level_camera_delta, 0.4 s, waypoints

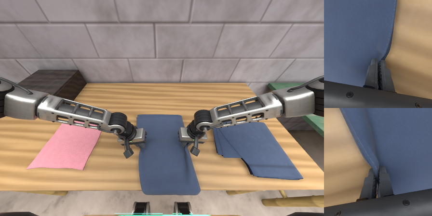R 114 519 222, -16 99 0, -99 -16 0, 8. L -99 519 217, 28 96 1, -96 28 -1, 4. Base. Head 0 48. Camera 1335, 0 74 67, 100 0 0

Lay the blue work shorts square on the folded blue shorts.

R501505500500500500497 L502494500500500504496 B499500500
